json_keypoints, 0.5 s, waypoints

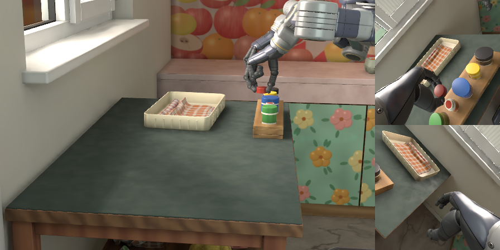R 389 -310 887, 0 1 -100, 97 24 0, 64, tips 15 7 124, 24 86 125, 6 86 125, -10 40 66, -21 39 59. L 384 90 901, 0 0 -100, -92 39 0, 25, tips 15 -27 124, 24 -68 125, 6 -66 125, -10 -43 56, -22 -41 51. Base. Camera 368 1914 1278, 12 -96 -26, -99 -13 0
{"right": {"points": [389.0, -310.6, 1007.2, 348.4, -320.0, 887.1, 430.2, -299.5, 887.4], "thumb": [14.7, 6.7, 124.4], "index": [23.9, 86.0, 125.3], "middle": [5.9, 86.1, 125.0], "ring": [-9.9, 40.1, 65.8], "little": [-21.2, 39.3, 59.4]}, "left": {"points": [383.7, 89.5, 1021.4, 363.4, 98.7, 901.4, 404.7, 80.9, 901.4], "thumb": [14.7, -26.9, 123.9], "index": [23.8, -67.8, 125.0], "middle": [6.5, -65.9, 125.0], "ring": [-10.1, -42.8, 56.0], "little": [-21.7, -41.4, 51.2]}, "base": [0.0, 0.0, 0.000]}

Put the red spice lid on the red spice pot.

{"right": {"points": [388.4, -309.8, 1006.8, 347.7, -320.2, 886.7, 429.6, -299.6, 886.9], "thumb": [14.7, 6.9, 124.4], "index": [23.6, 86.6, 125.2], "middle": [5.9, 86.2, 125.0], "ring": [-9.9, 40.0, 65.7], "little": [-20.9, 39.3, 59.4]}, "left": {"points": [359.8, 107.4, 1007.2, 345.4, 112.3, 887.2, 373.7, 101.9, 887.2], "thumb": [17.8, -54.9, 113.8], "index": [21.7, -53.0, 120.8], "middle": [5.8, -52.1, 119.6], "ring": [-10.5, -42.1, 56.6], "little": [-21.2, -41.1, 51.9]}, "base": [0.0, -0.1, -0.001]}
